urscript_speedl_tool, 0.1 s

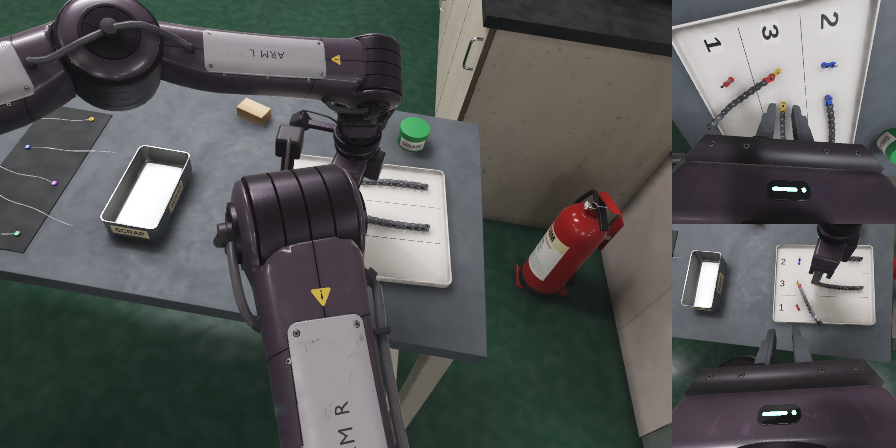R -22 500 358, -1 82 57, 100 -2 4, 22. L 72 642 541, 0 100 -1, 32 1 95, 22. Camera 688, 6 80 60, 100 -8 0

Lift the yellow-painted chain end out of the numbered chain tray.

speedl(in_tool([0.000, 0.000, 0.000, 0.00, 0.00, 0.00]), a=5) # right
rq_move(204) # right
speedl(in_tool([0.003, -0.007, -0.001, 0.00, 0.00, 0.00]), a=5) # left
rq_move(204) # left
